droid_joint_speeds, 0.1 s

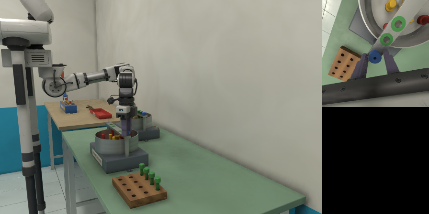R joints -9 101 90 115 80 85 -70, 530 -339 989, -1 -1 -100, 58 81 -1, 36. Torso joints 688. Base. Camera 283 -1406 1290, 35 92 -17, 94 -35 1

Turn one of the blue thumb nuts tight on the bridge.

[0.03, 0.16, 0.11, -0.03, -0.11, -0.12, -1.91, 0.68, 0.000, 0.000, 0.000, 0.00]
